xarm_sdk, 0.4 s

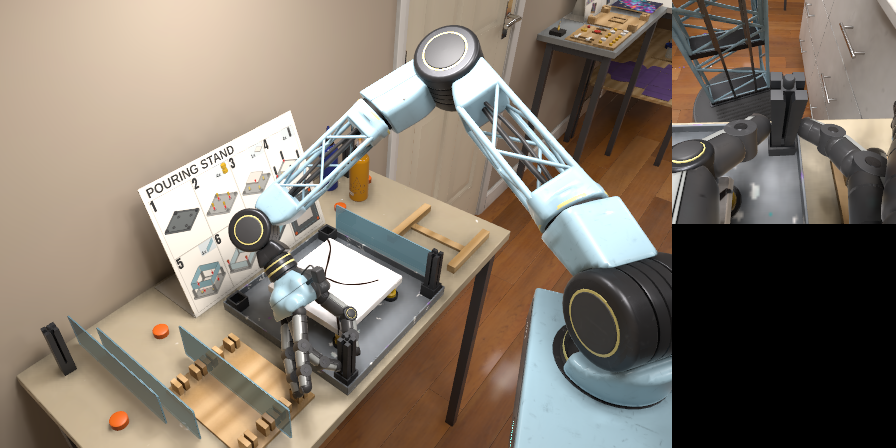R 475 2 73, -75 34 -57, 41 91 2, 23, tips 0 -25 176, 30 106 172, 0 22 178, -30 96 176. Base. Camera 251 622 897, 27 -73 -62, -94 -35 0
arm.set_servo_cartesian([475.0, 1.6, 73.2, 178.3, -55.3, 157.4])
arm.set_gripper_position(131)
arm.move_thumb(0.0, -24.6, 176.2)
arm.move_index(30.3, 105.7, 171.7)
arm.move_middle(0.0, 22.1, 178.4)
arm.move_ring(-30.3, 96.5, 176.1)
base.move(0.0, 0.0, 0.0)

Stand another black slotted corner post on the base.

arm.set_gripper_position(223)
arm.move_thumb(0.0, -32.7, 176.2)
arm.move_index(30.3, 119.1, 162.1)
arm.move_middle(0.0, 31.0, 178.4)
arm.move_ring(-30.3, 117.4, 163.3)
base.move(0.2, 0.0, 0.0)
